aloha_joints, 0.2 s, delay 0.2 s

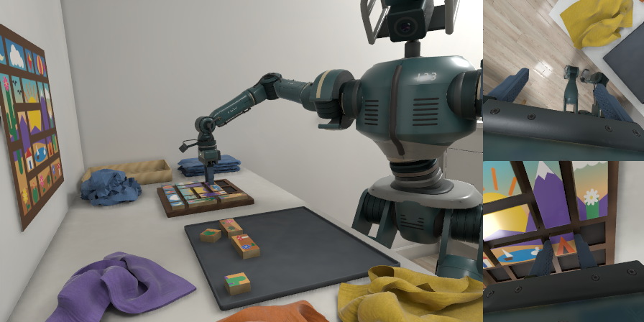R joints 61 115 -87 95 -79 65 7, 197 -637 33, 0 0 -100, -48 -88 0, 36. L joints 135 58 -110 106 -62 103 -133, 393 283 295, 0 0 -100, 0 -100 0, 110. Torso joints 331. Base. Camera 1042 314 338, -72 -67 -18, -67 74 -6
[2.362, 1.013, -1.913, 1.847, -1.089, 1.790, -2.325, 1.00, 1.057, 2.012, -1.522, 1.665, -1.377, 1.141, 0.116, 0.33, 0.331, 0.000, 0.000, 0.000]

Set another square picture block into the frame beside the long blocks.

[2.362, 1.014, -1.913, 1.847, -1.089, 1.790, -2.325, 1.00, 1.056, 2.021, -1.499, 1.671, -1.375, 1.163, 0.118, 0.46, 0.331, 0.000, 0.000, 0.000]
